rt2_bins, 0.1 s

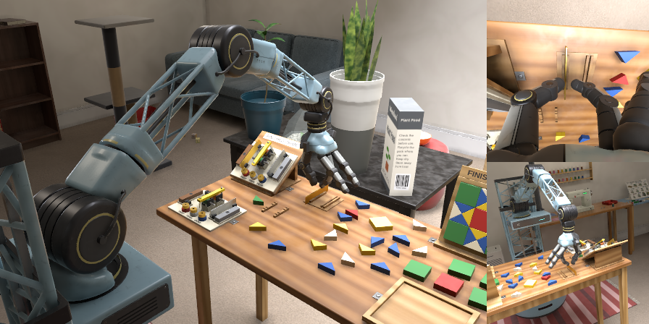R 905 78 68, 0 -8 -100, 0 -100 8, 11, tips 0 -18 176, 30 124 157, 0 16 177, -30 124 157. Base. Camera -212 -713 754, 64 65 -41, 71 -71 -2

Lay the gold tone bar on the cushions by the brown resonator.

0 128 129 122 129 128 127 237 128 128 128 128 128 128 128 128 128 128 128 128 128 128 128
